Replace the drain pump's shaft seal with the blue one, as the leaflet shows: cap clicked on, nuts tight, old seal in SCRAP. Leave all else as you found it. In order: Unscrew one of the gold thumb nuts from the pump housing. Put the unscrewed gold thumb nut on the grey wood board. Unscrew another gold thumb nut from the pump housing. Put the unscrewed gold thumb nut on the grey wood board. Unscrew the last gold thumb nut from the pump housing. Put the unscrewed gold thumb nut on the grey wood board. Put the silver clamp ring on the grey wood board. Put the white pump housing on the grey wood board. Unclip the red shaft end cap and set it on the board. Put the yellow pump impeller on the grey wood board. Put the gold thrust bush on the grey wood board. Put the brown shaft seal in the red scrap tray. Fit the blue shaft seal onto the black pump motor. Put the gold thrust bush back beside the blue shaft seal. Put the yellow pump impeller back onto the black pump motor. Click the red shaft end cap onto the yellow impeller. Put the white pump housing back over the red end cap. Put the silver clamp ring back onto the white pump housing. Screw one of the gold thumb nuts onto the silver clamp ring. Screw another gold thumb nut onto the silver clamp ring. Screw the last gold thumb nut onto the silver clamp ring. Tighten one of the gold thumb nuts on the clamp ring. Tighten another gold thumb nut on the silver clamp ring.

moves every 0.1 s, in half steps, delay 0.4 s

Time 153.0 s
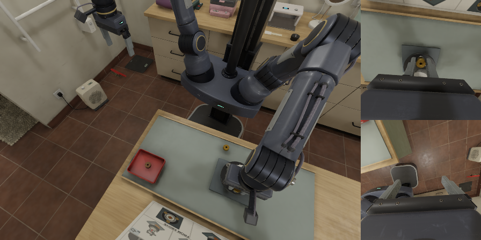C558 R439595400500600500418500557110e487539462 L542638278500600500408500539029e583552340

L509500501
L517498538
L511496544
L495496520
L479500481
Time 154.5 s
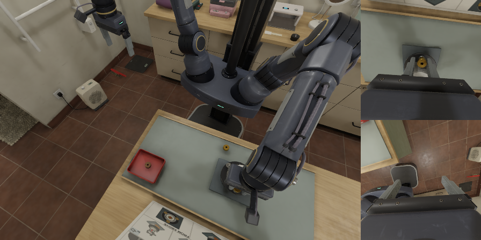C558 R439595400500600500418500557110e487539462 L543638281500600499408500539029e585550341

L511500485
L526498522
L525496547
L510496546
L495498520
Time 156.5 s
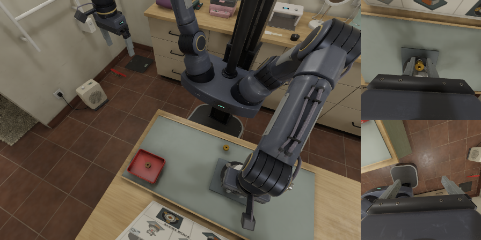C558 R439595400500600500418500557110e487539462 L539638274500600500408500539029e580555337

L493498519
L479498481
L476500454
L489500459
L509500484
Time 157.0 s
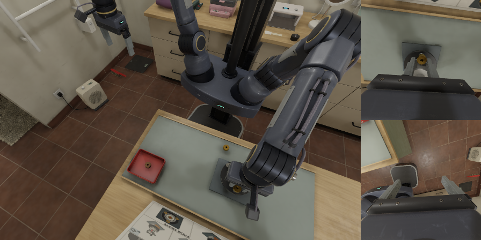C558 R439595400500600500418500557110e487539462 L542637281500600499408500539029e584551341

L526498522
L527498548
L512498547
L495498520
L477498480
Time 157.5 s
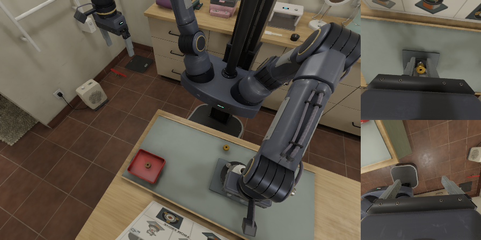C558 R439595400500600500418500557110e487539462 L541638275500600500408500539030e582553338

L476500454
L490500457
L510498483
L526498522
L524498549
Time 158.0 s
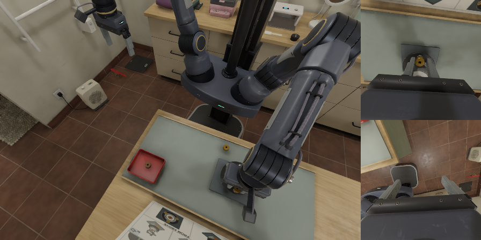C558 R439595400500600500418500557110e487539462 L540638276500600500408500539029e581554338

L511498544
L494498518
L479498481
L476500458
L493500480
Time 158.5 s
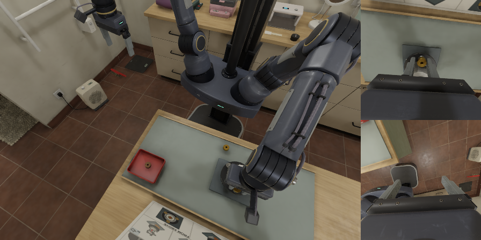C558 R439595400500600500418500557110e487539462 L543638281500600500408500539029e585551341

L513498517
L518496525
hold
hold
hold
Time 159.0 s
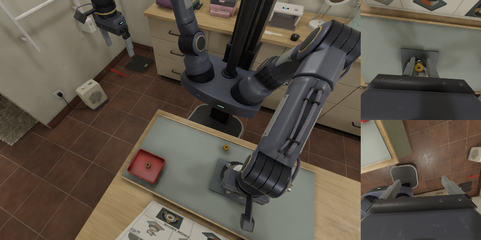C558 R439595400500600500418500557110e487539462 L541638277500600500408500539029e582553339

L502482501
L502462504
L502438513
L503422527500500500507
L503434558
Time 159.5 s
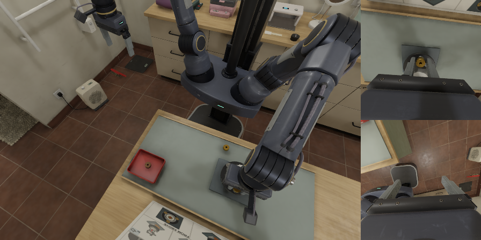C558 R439595400500600500418500557110e487539462 L542637279500600500408500539029e583552340

L505456591
L505488610
L505516610
L504542607
L504558595
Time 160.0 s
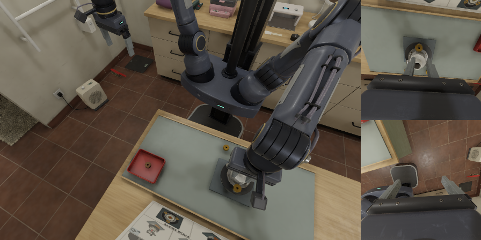C558 R439595400500600500418500557110e487539462 L542621290500600500408500539029e590544350

L505576579502502501500
L503586558
L502582536
L502570520
L504548509
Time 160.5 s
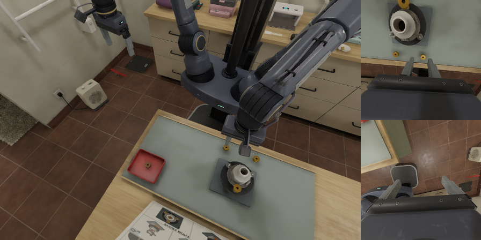C558 R439595400500600500418500557110e487539462 L543633316500600500408500540036e598540360

L502528504
L502512501
hold
hold
hold
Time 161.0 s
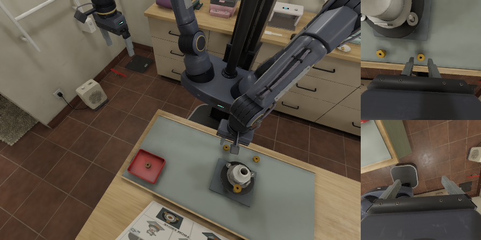C558 R439595400500600500418500557110e487539462 L544650321500600500408500540036e593541356

L502520501
L502538501
L502538501
L502520501500500500479
L501510503
L501504503
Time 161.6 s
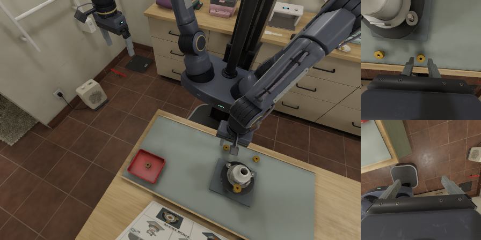C558 R439595400500600500418500557110e487539462 L544653321500600500408500540036e591542354

hold
L502500501
hold
hold
L502488501500500500504
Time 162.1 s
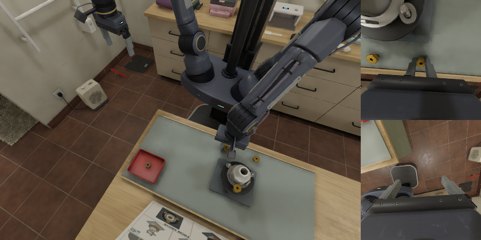C558 R439595400500600500418500557110e487539462 L543657321500600500408500540022e589543353

L502474501500496500500
L501448498500474500500
L500428493500450500500
L497416477500434500500
L494418462500428500500
L491428441500424500500
L488446426500426500500
